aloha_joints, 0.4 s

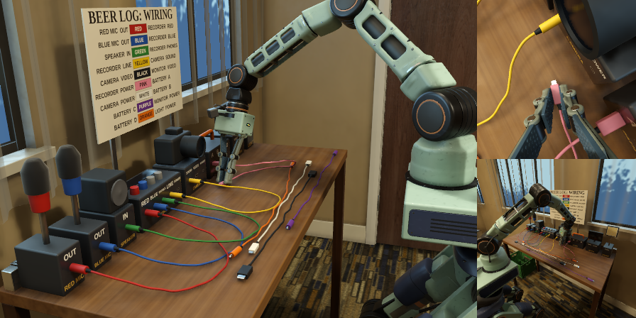R joints 40 47 32 88 -3 50 -90, 584 -86 30, 9 34 -94, 96 -27 0, 13. Torso joints 280. Base. Camera 87 1077 480, 35 -89 -30, -93 -35 -3
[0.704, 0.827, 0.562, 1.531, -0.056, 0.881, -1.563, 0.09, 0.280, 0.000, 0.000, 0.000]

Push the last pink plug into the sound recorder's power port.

[0.732, 0.685, 0.570, 1.642, 0.016, 0.846, -1.444, 0.00, 0.280, 0.000, 0.000, 0.000]
